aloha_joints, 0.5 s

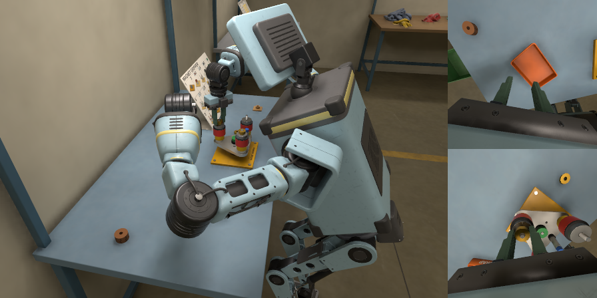R joints 150 26 -108 105 115 -80 104, 463 -89 161, 0 0 -100, -52 -85 0, 29. L joints 134 64 -77 122 -71 108 -138, 401 300 205, 1 0 -100, -33 -94 -1, 40. Torso joints 371. Base. Camera -20 932 774, 34 -76 -56, -91 -41 -1
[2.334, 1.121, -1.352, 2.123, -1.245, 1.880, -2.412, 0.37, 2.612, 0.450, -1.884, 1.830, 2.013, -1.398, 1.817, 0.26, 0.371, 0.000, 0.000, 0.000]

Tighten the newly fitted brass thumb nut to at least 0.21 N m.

[2.332, 1.121, -1.353, 2.123, -1.246, 1.879, -2.412, 0.37, 2.672, 0.432, -1.962, 1.827, 2.064, -1.339, 2.351, 0.15, 0.371, 0.000, 0.000, 0.000]
